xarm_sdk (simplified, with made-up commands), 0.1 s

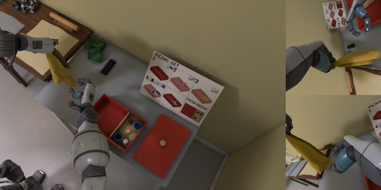R 626 -149 229, 5 90 -43, 100 -6 -1, 35, tips 21 30 153, 30 85 155, 6 86 154. L 667 -5 429, 46 55 -70, -63 76 18, 0, tips 16 -53 152, 30 -60 154, 6 -65 155. Base. Camera 327 -746 1287, 38 23 -90, 54 -84 1
right.set_servo_cartesian([626.2, -148.6, 228.8, -178.0, -64.7, 84.7])
right.set_gripper_position(247)
right.move_thumb(21.4, 30.5, 152.9)
right.move_index(29.5, 85.3, 154.6)
right.move_middle(5.9, 85.5, 154.3)
left.set_servo_cartesian([667.0, -5.3, 428.7, 165.7, 44.0, -150.4])
left.set_gripper_position(0)
left.move_thumb(16.0, -53.2, 151.9)
left.move_index(29.9, -60.2, 154.2)
left.move_middle(5.7, -65.1, 155.0)
base.move(0.0, 0.0, 0.0)

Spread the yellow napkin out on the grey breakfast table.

right.set_servo_cartesian([639.1, -141.4, 226.0, -178.3, -65.4, 90.4])
right.move_thumb(21.5, 30.3, 152.9)
right.move_middle(5.4, 86.3, 153.8)
left.set_servo_cartesian([667.0, -5.3, 428.9, 165.7, 44.0, -150.5])
left.move_thumb(24.7, -79.8, 140.5)
left.move_index(27.9, -41.0, 145.3)
left.move_middle(6.6, -53.9, 149.7)
base.move(0.0, -0.2, 0.0)
